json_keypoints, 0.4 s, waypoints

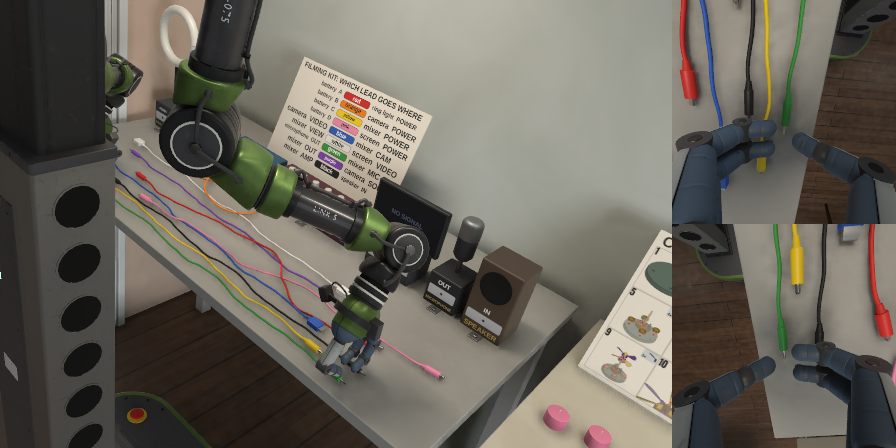R 182 -404 25, 0 0 -100, 100 0 0, 16, tips 0 -17 130, 12 16 131, -12 16 130. L 187 390 24, 0 -1 -100, -100 0 0, 15, tips 0 16 129, 12 -16 131, -12 -16 131. Base. Camera -472 -803 742, 70 51 -50, 66 -73 18
{"right": {"points": [182.3, -404.4, 145.0, 164.2, -404.4, 25.1, 199.7, -404.3, 25.0], "thumb": [0.0, -16.9, 129.8], "index": [11.5, 15.8, 130.7], "middle": [-11.5, 15.7, 130.4]}, "left": {"points": [187.2, 390.7, 143.7, 169.6, 390.0, 23.7, 204.8, 390.1, 23.7], "thumb": [0.0, 16.5, 129.4], "index": [11.5, -15.8, 130.7], "middle": [-11.5, -15.7, 130.9]}, "base": [0.0, 0.0, 0.000]}

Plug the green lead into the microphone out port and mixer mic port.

{"right": {"points": [180.6, -384.8, 125.4, 163.2, -384.8, 5.3, 199.1, -385.1, 5.5], "thumb": [0.0, -17.2, 129.0], "index": [11.5, 16.4, 130.5], "middle": [-11.5, 16.2, 130.2]}, "left": {"points": [182.2, 371.0, 132.0, 164.7, 370.2, 12.0, 199.7, 370.2, 12.0], "thumb": [0.0, 16.4, 129.4], "index": [11.5, -15.7, 130.8], "middle": [-11.5, -15.6, 131.0]}, "base": [-0.1, -0.1, 0.000]}
